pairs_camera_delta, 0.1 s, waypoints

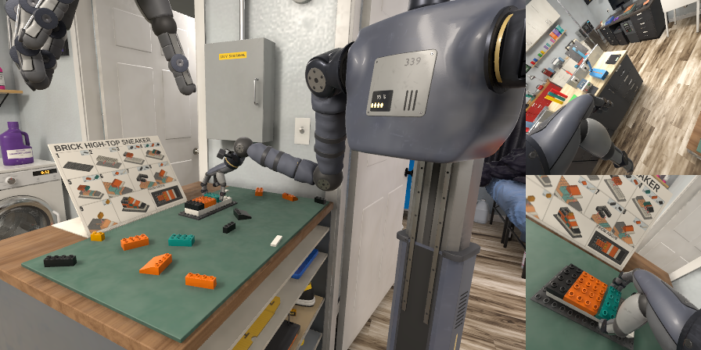R -186 76 1124, -11 98 14, -85 -17 49, 60, tips 16 10 125, 24 84 126, 7 84 125, -10 42 57, -22 41 52. L -125 -85 263, -2 98 21, 84 -10 54, 96, tips 15 12 123, 21 -106 124, 4 -106 125, -13 -107 122, -28 -104 102. Base. Camera 371, 2 -98 -21

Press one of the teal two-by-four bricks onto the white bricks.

R: position x=-5 y=+2 z=-1 rotation rx=+0.0 ry=+0.0 rz=-0.1 grip=-15 thumb thumb_x=+0 thumb_y=+9 thumb_z=-1 index index_x=+0 index_y=-5 index_z=+0 middle middle_x=+0 middle_y=-3 middle_z=+0 ring ring_x=-1 ring_y=+1 ring_z=-1 little little_x=+0 little_y=+0 little_z=+0 | L: position x=+0 y=+0 z=+0 | base forward=+0 left=+0 turn_left=+0.0
